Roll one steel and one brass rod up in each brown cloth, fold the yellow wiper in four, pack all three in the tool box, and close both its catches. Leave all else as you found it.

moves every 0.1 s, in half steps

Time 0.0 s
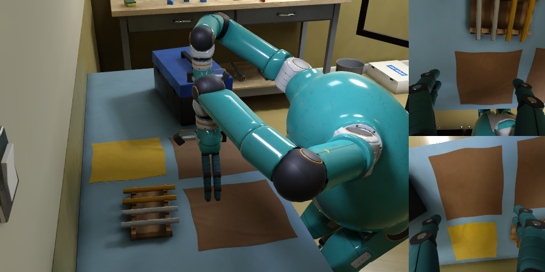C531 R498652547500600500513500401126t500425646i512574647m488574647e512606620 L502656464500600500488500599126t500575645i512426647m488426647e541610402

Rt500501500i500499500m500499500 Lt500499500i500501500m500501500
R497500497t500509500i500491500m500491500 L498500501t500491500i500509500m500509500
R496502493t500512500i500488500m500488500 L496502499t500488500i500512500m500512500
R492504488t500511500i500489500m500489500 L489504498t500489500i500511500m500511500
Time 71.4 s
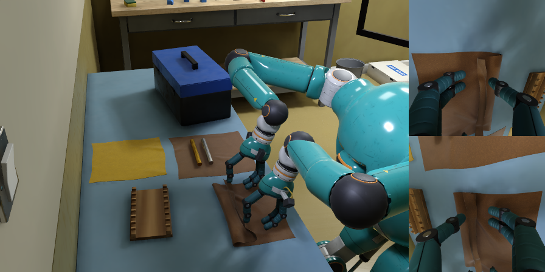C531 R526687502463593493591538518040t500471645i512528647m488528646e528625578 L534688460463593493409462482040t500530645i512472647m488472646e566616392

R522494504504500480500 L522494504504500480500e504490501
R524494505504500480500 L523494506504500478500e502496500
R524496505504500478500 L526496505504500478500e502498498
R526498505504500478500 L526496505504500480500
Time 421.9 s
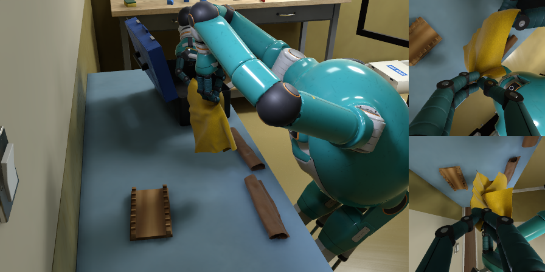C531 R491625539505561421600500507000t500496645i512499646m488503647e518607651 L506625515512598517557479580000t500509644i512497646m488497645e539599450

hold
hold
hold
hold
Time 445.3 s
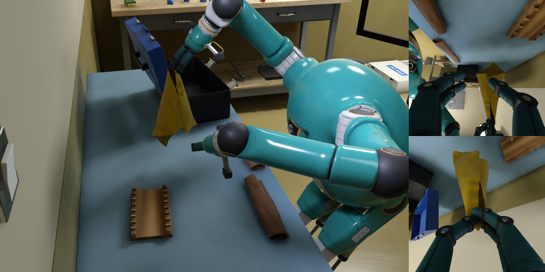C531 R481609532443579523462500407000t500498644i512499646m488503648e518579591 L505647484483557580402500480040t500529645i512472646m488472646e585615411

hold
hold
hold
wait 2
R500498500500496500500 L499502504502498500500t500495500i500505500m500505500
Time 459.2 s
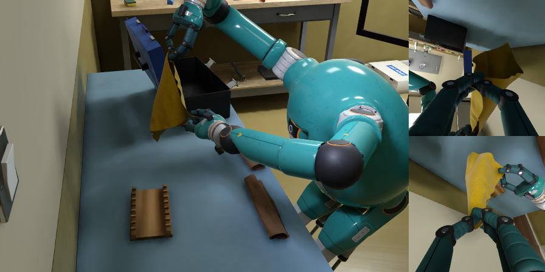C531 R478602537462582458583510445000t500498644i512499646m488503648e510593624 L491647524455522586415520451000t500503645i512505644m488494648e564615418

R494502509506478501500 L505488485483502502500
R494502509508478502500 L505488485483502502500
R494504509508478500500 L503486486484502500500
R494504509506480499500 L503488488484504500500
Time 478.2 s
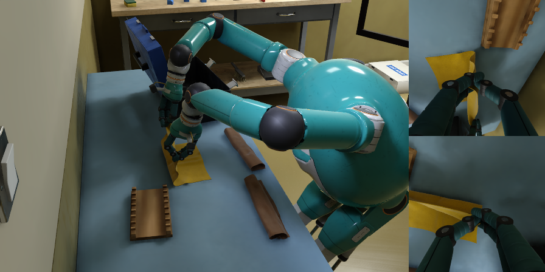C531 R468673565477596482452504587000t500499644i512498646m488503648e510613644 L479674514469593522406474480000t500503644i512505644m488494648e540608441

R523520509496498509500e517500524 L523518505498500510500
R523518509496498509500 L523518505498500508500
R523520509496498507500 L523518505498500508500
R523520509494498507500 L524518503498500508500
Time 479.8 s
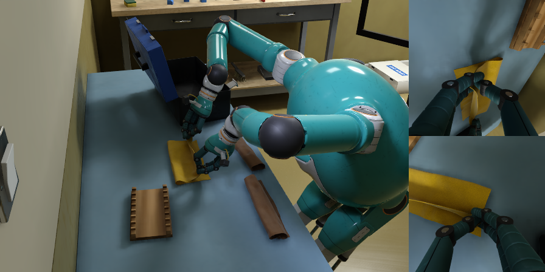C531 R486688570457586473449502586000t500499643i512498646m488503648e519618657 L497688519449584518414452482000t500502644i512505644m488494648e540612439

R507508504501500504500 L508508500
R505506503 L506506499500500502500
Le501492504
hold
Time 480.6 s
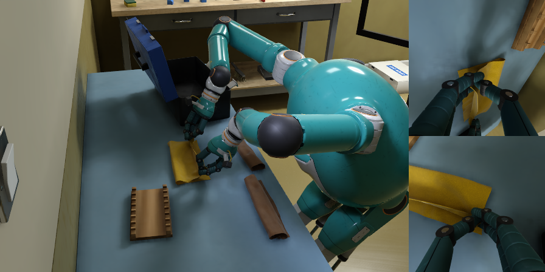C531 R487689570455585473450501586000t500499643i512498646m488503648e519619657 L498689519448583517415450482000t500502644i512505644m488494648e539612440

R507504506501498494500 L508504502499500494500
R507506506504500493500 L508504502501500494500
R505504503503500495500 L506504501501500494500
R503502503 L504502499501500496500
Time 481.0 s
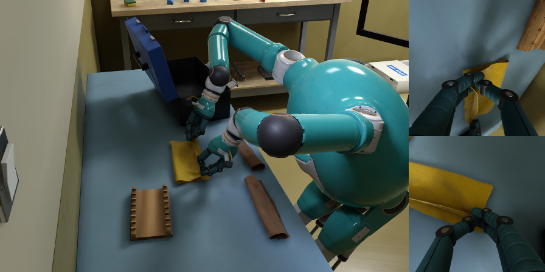C531 R489690570459587474450503586000t500499643i512498646m488503648e519619658 L500690520451585518413454482000t500502644i512505644m488494648e539612440

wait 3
R500502502
hold
hold
Ri500486492 Li500510494m500520490
Rt500509495i500494496m500489493 Lt500489493i500503497m500513493
Rt500493500i500509500m500504497 Lt500505499i500488501m500498497
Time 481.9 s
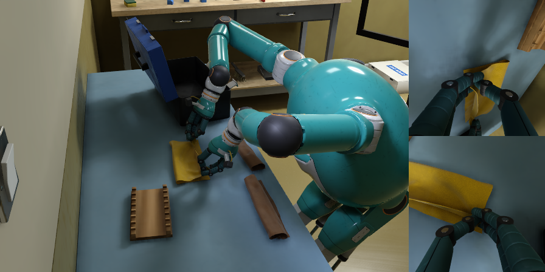C531 R489690570459587473450503586000t500499643i512499646m488503648e519619658 L500690520451585518413454482000t500503644i512504644m488494648e539612440

Rt500482502i500517501m500515499 Lt500516501i500483501m500488498
Rt500480503i500518501m500517499 Lt500519502i500481502m500486499
Rt500480503m500516500 Lt500518503i500480504m500487500
Rt500493501m500507500 Lt500507501m500494501
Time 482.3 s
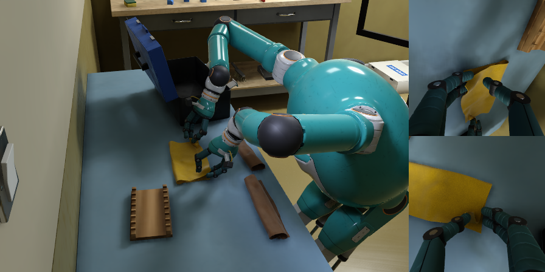C531 R489690571459587474450502586023t500478646i512517647m488520647e519619658 L500690519451586518413454482021t500521646i512485646m488481646e539612440

Rt500499500m500501500 Lt500501500m500499500
hold
Ri500501500
Rt500501500
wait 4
R502500500500500498500 L502500500500500498500
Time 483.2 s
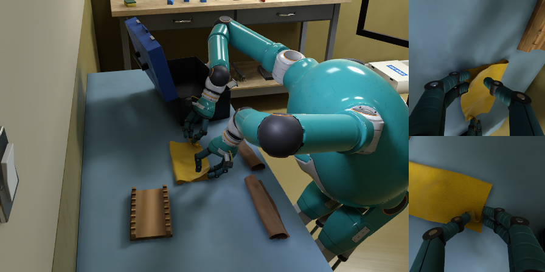C531 R489690571459588474449502586022t500480646i512519647m488519646e519619658 L500690519452586518413455482023t500521646i512481647m488481646e539612440

R506498501501500496500e501490496 L506498501501500496500
R510496502502500492500 L508496502501500494500
R512496503502500490500 L512496503502500490500
R514496503503500488500 L516496503503500488500
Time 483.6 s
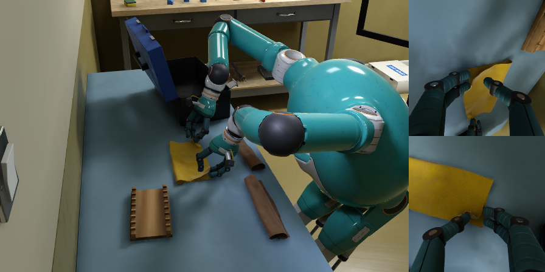C531 R491690571464590475449504586022t500480646i512519647m488519646e519617658 L502690520455588519411459481023t500521646i512481647m488481646e539611440

R518492504503500486500 L518492504503500486500
R520488504503500484500 L520488504503500484500
R520484504504500482500 L521484505504500482500
R518482504504500482500 L518482504504500482500
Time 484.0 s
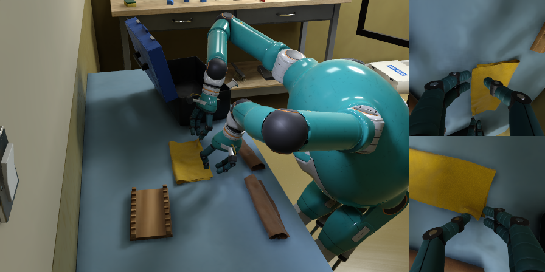C531 R496687572476594477450508586022t500480646i512519647m488519646e520616658 L507687521467592521406471480023t500521646i512481647m488481646e541609439

R514478503503500484500 L512478503504500482500
R507474504503500486500 L508474500503500486500
R502470502503500488500 L504470499502500490500
R498468502502500490500 L500470498502500490500
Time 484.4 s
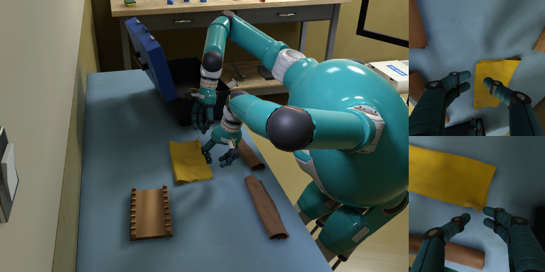C531 R497681573485597479451511587022t500480646i512519647m488519646e521614657 L508681521476594523404480479023t500521646i512481647m488481646e543607438

R498468502502500492500 L498468498502500490500e511484496
R497468503502500492500 L499468496502502492500e511486498
R497470503502500492500 L499470496502502492500e509490498
R498474502502500492500 L498474498502500492500
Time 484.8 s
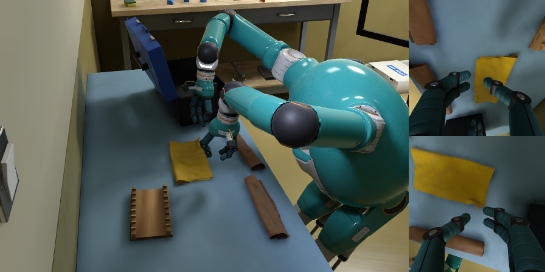C531 R497675574489597480452512587022t500480646i512519647m488519646e521612657 L508675520481595524403486480023t500521646i512481647m488481646e545604437

R498478502501500494500 L498478498501500494500
R500486502501500496500 L498486498501500496500
R500492502501500496500 L500492500
R500496500 L500496500500500498500
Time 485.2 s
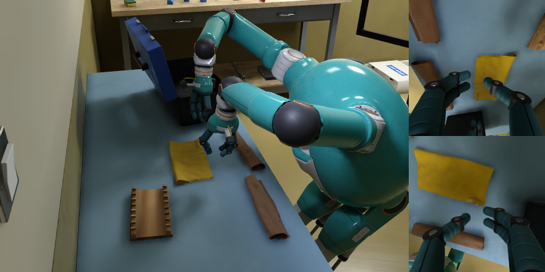C531 R497672574493598481452513587022t500480646i512519647m488519646e521611657 L508672520484595525403489480023t500521646i512481647m488481646e546603437

hold
hold
hold
R498500500500498500500t500492500i500508500m500508500 L500500498t500508500i500491500m500492500
R498500498500494500500t500486500i500514500m500514500 L501498496t500517500i500483500m500483500
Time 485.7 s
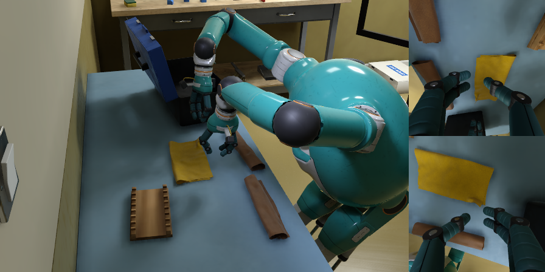C531 R497671574494598481452514586025t500478646i512520647m488520647e521611656 L508671520485596525403490480025t500522646i512480647m488480646e546603437

R498500498502490500500 L503498495498500500500t500516500i500483500
R497502495502486500500 L504496493i500489500m500489500
R495502495504482501500 L504494491498500500500
R495500495504480501500 L505494489498500500500
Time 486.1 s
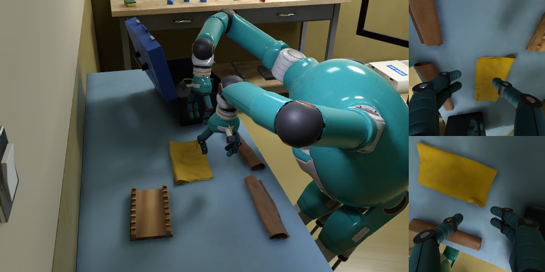C531 R496672573495598482443512581050t500466646i512533647m488533647e519611655 L509671518485596524403490480056t500537646i512464647m488464647e547603436

R495500493504476501500 L505492487496498499500
R495502493503472503500 L505492487497498497500
R494502490505468503500e487494483 L505490485497500497500
R492502490508464502500e484492478 L506490481497500497500
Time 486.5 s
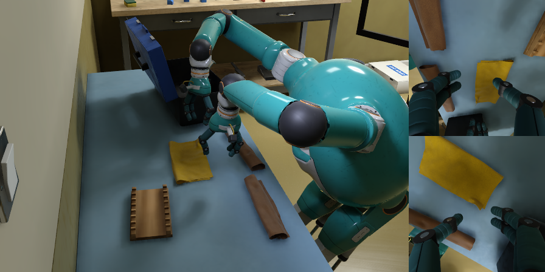C531 R495672572497599484430509571050t500466646i512533647m488533647e517611652 L510669515486597522403491479057t500538646i512463647m488464647e549602435

R492500488508462502500 L509488479496500499500
R492500490506462501500 L509490479496500499500
R492500490506462501500 L508490481497500497500
R494502490508462502500 L508490481497500497500
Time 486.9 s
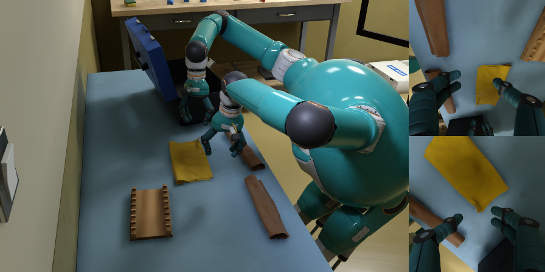C531 R493672569500599489411505546050t500466646i512533647m488533647e513610647 L512667511487597519402491480057t500538646i512463647m488464647e552602432

R492502488507462504500 L506488481497500497500
R492502488505464503500 L508488481495500497500
R492502490506464501500 L506490481
R492502490508462502500 L507490479496500499500
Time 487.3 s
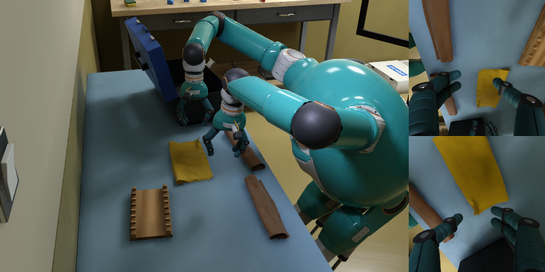C531 R492672567501600494402502519050t500466646i512533647m488533647e510611643 L513664506489598516402492480057t500538646i512463647m488464647e555601430

R494502489508462502500e489492477 L509490479494500499500
R494500489506462501500e489496477 L508490481495498497500
R492502488506462501500e488502481 L508490481
R492504488503462503500e488506481 L506492483497500497500
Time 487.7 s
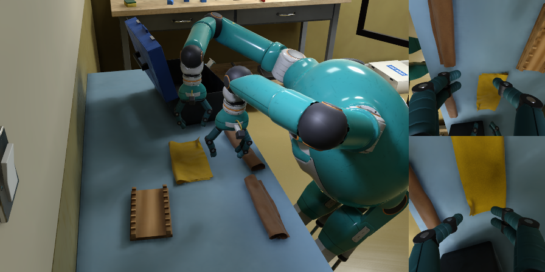C531 R490673565500600499400500491050t500466646i512533647m488533647e507611638 L515662502490599513402493479057t500538646i512463647m488464647e557600429

R493506484502462502500e491500484 L505494487
R495506485500462500500e491502484 L505494489498500500500
R496508483500462500500 L506494489498500500500
R496508483500462500500 L506496491
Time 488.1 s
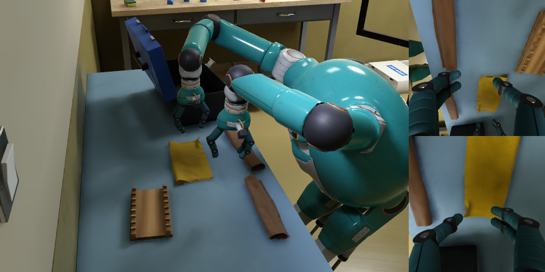C531 R489674561500600500407500463050t500466646i512533647m488533647e505612634 L516661499491599511402493480057t500538646i512463647m488464647e559600428

R494508482500462502500 L504496491498500498500
R494508482500462502500 L505496489
R496508483500462500500 L505496489498500500500
R496506483500462500500 L505496489498500500500e511492498
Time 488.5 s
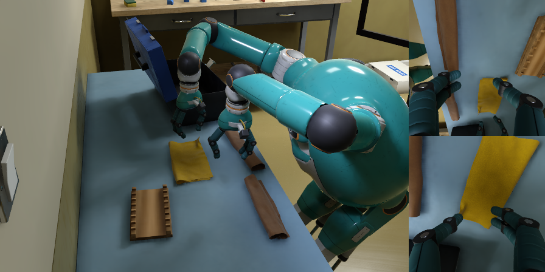C531 R488676558499600499422499438050t500466646i512533647m488533647e503614631 L517660497492599510402494480057t500538646i512463647m488464647e561600427

R496508483498462500500 L504494491498500498500
R494508482498462500500 L504494491498500498500
R494508482500462502500 L505496489
R494506480500462502500 L505496489498500500500
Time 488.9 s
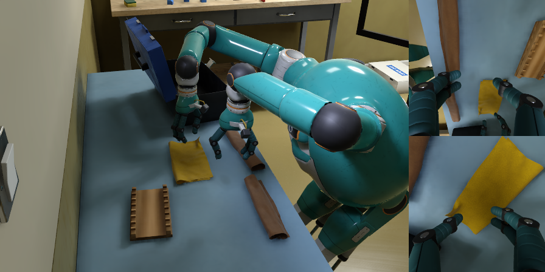C531 R486677554499600499442498418050t500466646i512533647m488533647e501616628 L518659495493599509402495480057t500538646i512463647m488464647e563599426

R496508483500462500500e494502482 L506496489
R496508483500462500500 L504496491498500498500
R496508483500462502500 L505496489
R494508482500462500500 L504496491498500500500
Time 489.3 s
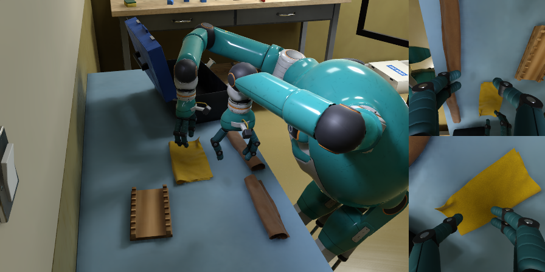C531 R486679550499600498468498405050t500466646i512533647m488533647e499617624 L519658492494599508402496480057t500538646i512463647m488464647e564600425

R494508482500462500500 L506496491498500500500
R495506485498464500500 L504496491
R497506485498466502500 L504496491498500498500
R495508487500470502500 L504496491497500497500
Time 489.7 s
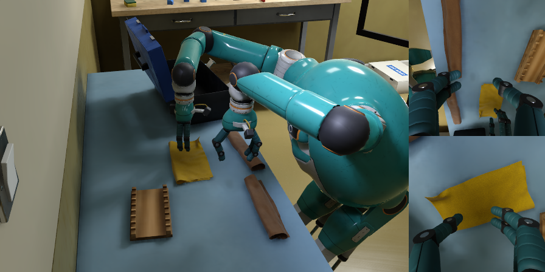C531 R484680546500600497494497400050t500466646i512533647m488533647e498619621 L520657490495600507402496480057t500538646i512463647m488464647e566600424

R497514487500474500500 L504496491497500497500
R499520487500478500500 L504496493495500497500
R499522487500482500500 L506494493495500497500
R498522489500486500500e496506489 L505494495495500495500
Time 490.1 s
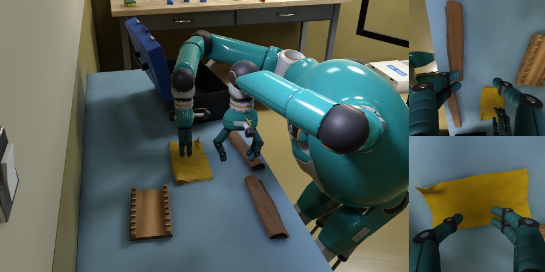C531 R484684544500600498512498401050t500466646i512533647m488533647e497622618 L521656488497600504402498480057t500538646i512463647m488464647e566599424

R500520492500488500500 L504496493495498495500
R499516494500490500500 L503498495
R499514496500492500500 L503500497496500499500
R499508496
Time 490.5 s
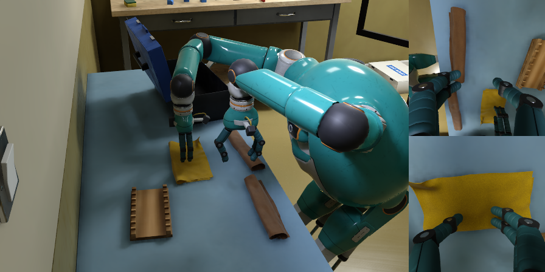C531 R484688542501600498519498402050t500466646i512533647m488533647e496623617 L522655487499600501402500479057t500538646i512463647m488464647e565599425

R500504498500498500500
hold
R500500500 L500498500500500498500
hold
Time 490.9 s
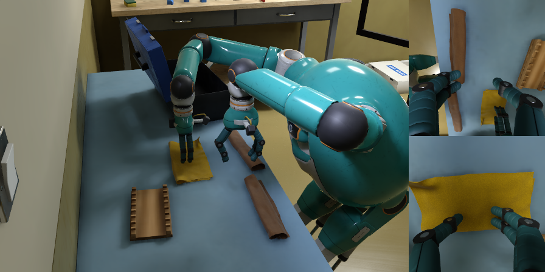C531 R484688542501600498520498402050t500466646i512533647m488533647e496624616 L522655487500600500402500479057t500538646i512463647m488464647e565598425

L500500500
hold
R498504498
R498510498
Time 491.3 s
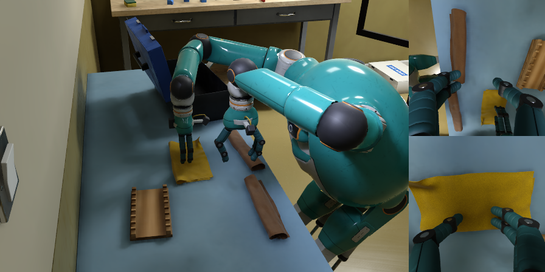C531 R483689542501600498520497402050t500466646i512533647m488533647e496624616 L522655487500600500402500479057t500538646i512463647m488464647e565598425

R498516498
R498518498
R498514498
R498510500
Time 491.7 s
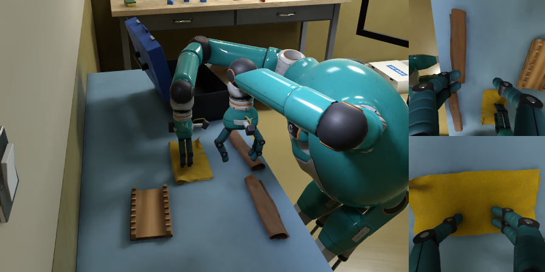C531 R483692541501600498520498402050t500466646i512533647m488533647e495626616 L522655487500600500402500479057t500538646i512463647m488464647e565598425

hold
R500502500
hold
hold
R500502500
R500504500
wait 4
R500502500
hold
hold
Rt500505500i500495500m500495500
hold
